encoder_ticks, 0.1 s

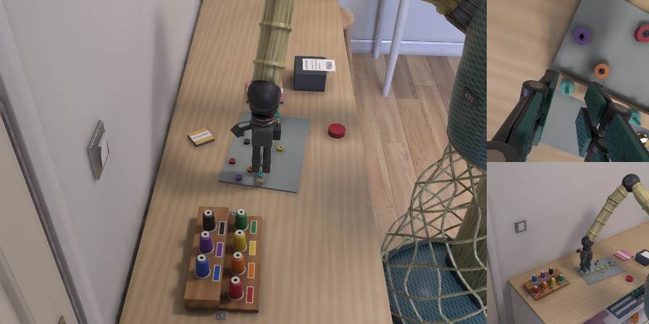R joints 126 21 20 113 -63 -32 76, 670 -195 74, 1 0 -100, -36 -93 0, 30. Torso joints 694. Base. Camera 1066 863 1080, -23 -71 -67, -95 31 0
3485,2281,2273,3334,1327,1687,2914,30,694,0,0,2048

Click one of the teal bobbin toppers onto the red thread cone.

3476,2277,2271,3327,1326,1691,2915,30,694,0,0,2048
